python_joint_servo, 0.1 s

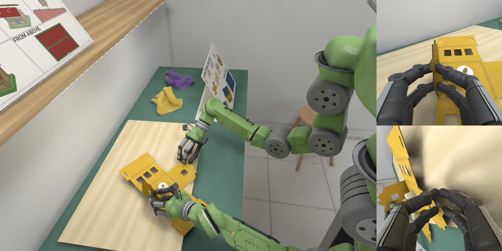R joints 23 -12 56 61 88 -115 145, 559 -194 35, 39 66 -64, -33 -55 -77, 0, tips 18 -7 146, 18 6 146, -18 11 147, -18 -9 147. L joints -11 -23 36 95 35 -49 73, 595 32 74, 84 -42 -35, -48 -87 -11, 0, tips 19 -2 143, 18 -14 144, -18 -10 144, -18 1 143. Torso joints 675. Base. Camera 329 525 816, 21 -76 -62, -97 -22 -5
right.servo_j([0.406, -0.210, 0.978, 1.071, 1.540, -2.012, 2.533])
right.gripper.move(0.000)
right.move_thumb(0.018, -0.007, 0.146)
right.move_index(0.018, 0.006, 0.146)
right.move_middle(-0.018, 0.011, 0.147)
right.move_ring(-0.018, -0.009, 0.147)
left.servo_j([-0.192, -0.402, 0.637, 1.656, 0.615, -0.847, 1.274])
left.gripper.move(0.000)
left.move_thumb(0.019, -0.002, 0.143)
left.move_index(0.018, -0.014, 0.144)
left.move_middle(-0.018, -0.010, 0.144)
left.move_ring(-0.018, 0.001, 0.143)
torso.move(0.675)
base.move(0.000, 0.000, 0.000)

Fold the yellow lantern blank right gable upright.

right.servo_j([0.388, -0.219, 1.011, 1.080, 1.521, -2.034, 2.582])
right.move_thumb(0.018, -0.005, 0.145)
right.move_index(0.018, 0.003, 0.144)
right.move_middle(-0.018, 0.005, 0.145)
right.move_ring(-0.018, -0.002, 0.144)
left.servo_j([-0.192, -0.402, 0.637, 1.656, 0.616, -0.845, 1.273])
left.move_thumb(0.018, -0.018, 0.133)
left.move_index(0.018, 0.012, 0.130)
left.move_middle(-0.018, 0.017, 0.129)
left.move_ring(-0.018, -0.024, 0.126)
